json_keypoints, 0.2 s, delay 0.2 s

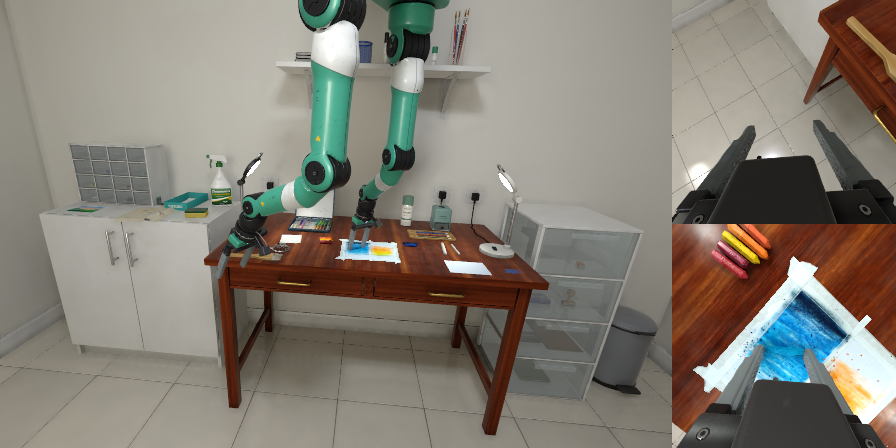R 193 -331 17, 22 -11 -97, -44 -90 0, 56. L 330 200 83, 48 0 -88, 0 -100 0, 80. Base. Camera -379 781 517, 49 -81 -31, -85 -53 4
{"right": {"points": [166.8, -317.7, 133.0, 209.4, -296.8, 16.5, 176.3, -364.7, 16.7]}, "left": {"points": [272.1, 199.7, 188.2, 329.7, 149.7, 82.9, 329.7, 249.7, 82.9]}, "base": [0.0, 0.0, 0.000]}

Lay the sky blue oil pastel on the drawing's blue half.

{"right": {"points": [166.8, -317.7, 133.0, 212.4, -290.4, 16.4, 173.2, -370.9, 16.6]}, "base": [-0.1, -0.1, 0.000]}
